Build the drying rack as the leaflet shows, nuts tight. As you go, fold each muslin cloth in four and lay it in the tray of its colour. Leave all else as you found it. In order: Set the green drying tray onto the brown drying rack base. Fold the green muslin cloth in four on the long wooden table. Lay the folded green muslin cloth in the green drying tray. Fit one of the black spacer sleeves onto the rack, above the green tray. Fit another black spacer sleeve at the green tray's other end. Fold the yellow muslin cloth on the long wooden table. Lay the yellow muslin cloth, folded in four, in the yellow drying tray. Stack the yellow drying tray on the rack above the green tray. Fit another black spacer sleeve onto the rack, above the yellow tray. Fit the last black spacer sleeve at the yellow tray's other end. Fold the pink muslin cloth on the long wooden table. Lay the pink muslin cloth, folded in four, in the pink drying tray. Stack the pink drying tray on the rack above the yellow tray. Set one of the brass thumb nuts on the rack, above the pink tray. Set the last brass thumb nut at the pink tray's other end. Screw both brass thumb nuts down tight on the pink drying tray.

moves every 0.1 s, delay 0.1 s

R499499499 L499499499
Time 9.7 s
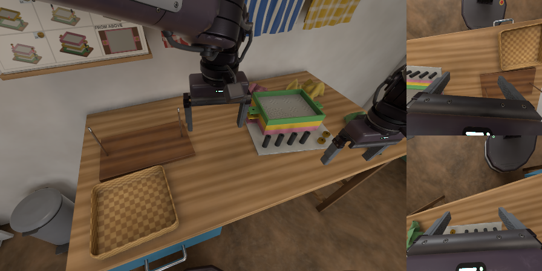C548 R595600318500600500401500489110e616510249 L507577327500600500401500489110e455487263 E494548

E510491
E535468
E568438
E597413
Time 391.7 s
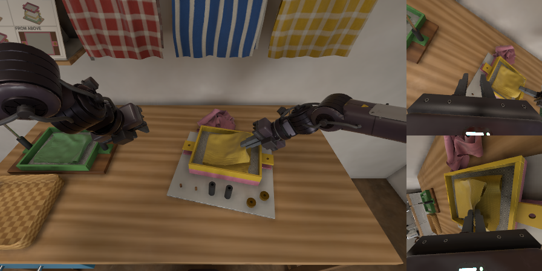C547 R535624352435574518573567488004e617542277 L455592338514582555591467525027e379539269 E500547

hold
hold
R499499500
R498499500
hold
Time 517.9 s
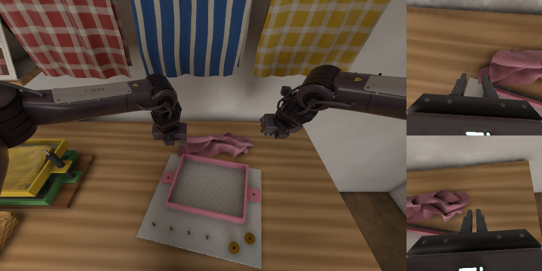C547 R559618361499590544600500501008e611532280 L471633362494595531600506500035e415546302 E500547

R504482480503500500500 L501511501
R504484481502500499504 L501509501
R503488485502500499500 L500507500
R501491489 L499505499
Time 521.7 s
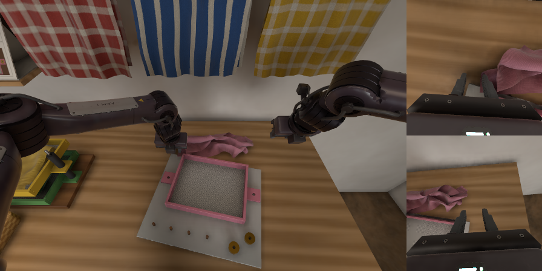C547 R562607349500587550600500501036e619532270 L470646363494595531600506500035e417553303 E500547

hold
L500501499
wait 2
L497501499
L495501499
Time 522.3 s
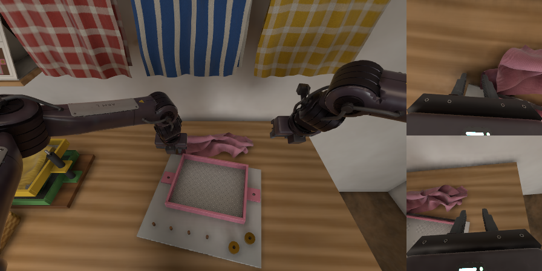C547 R562607349500587550600500501036e619532270 L470647364494595531600506500035e417553303 E500547

L492501500
L490501501
L488501501
L487501501
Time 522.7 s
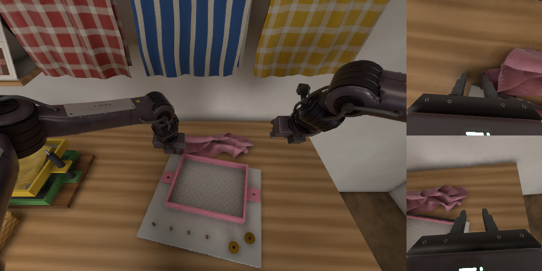C547 R562607349500587550600500501036e619532270 L468647364495595531600505500035e415553302 E500547

L487501501
L487501500
L487501500
L487501500
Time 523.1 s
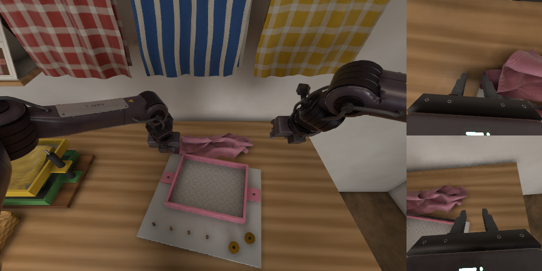C547 R562607349500587550600500501036e619532270 L463647365495595531600505500035e412553301 E500547

L487501500
L487501499
L487501499
L487501499
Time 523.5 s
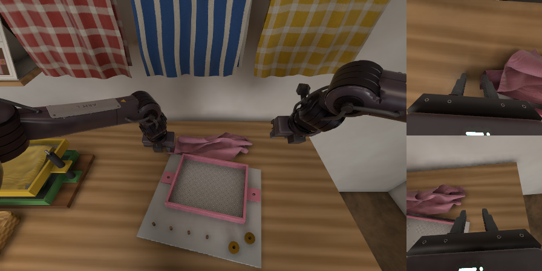C547 R562607349500587550600500501036e619532270 L459647365495595531600505500035e409553299 E500547

L486500499
L486500499
L488501499
L490501499
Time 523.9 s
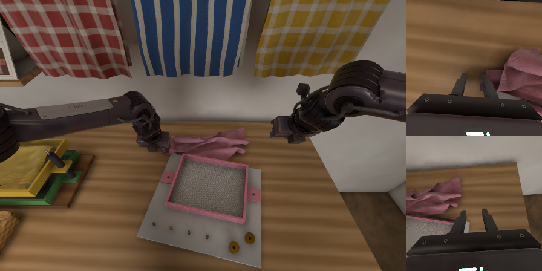C547 R562607349500587550600500501036e619532270 L453647365495595531600505500035e406552298 E500547

L491500498
L493500499
L496501499500500500500
hold
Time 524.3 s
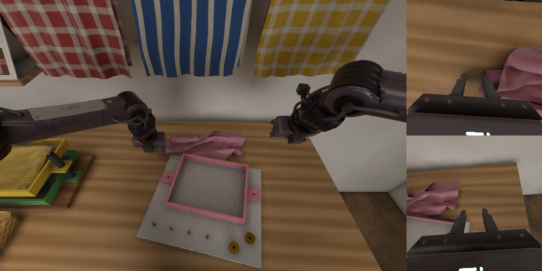C547 R562607349500587550600500501036e619532270 L450647365495595531600505500035e404552296 E500547

hold
L499500499
Le504497504
hold
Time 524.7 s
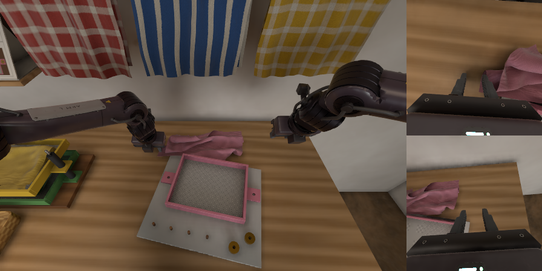C547 R562607349500587550600500501036e619532270 L450647365495595531600505500035e403552296 E500547

hold
L499499498
L499497497
L499494496
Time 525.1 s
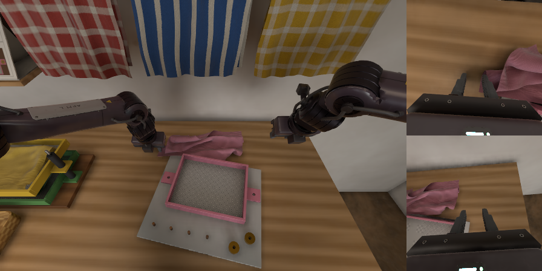C547 R562608349500587550600500501036e619532270 L449647365495595531600505500035e404551296 E500547

L499491495
L499490494
L498490494
L498490495
